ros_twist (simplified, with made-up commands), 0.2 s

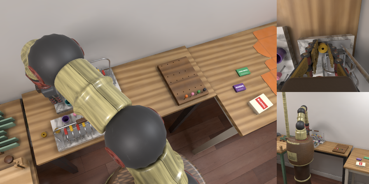R 603 315 29, 6 -2 -100, 99 9 6, 24. Base. Camera 85 142 1005, 40 -22 -89, -30 -95 10

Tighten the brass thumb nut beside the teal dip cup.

twist: {linear: {x: 0.000, y: 0.000, z: 0.000}, angular: {x: 0.12, y: -0.05, z: -2.14}}
gripper: {position: 0.016}
cmd_vel: {linear: {x: 0.000, y: 0.000}, angular: {z: 0.00}}
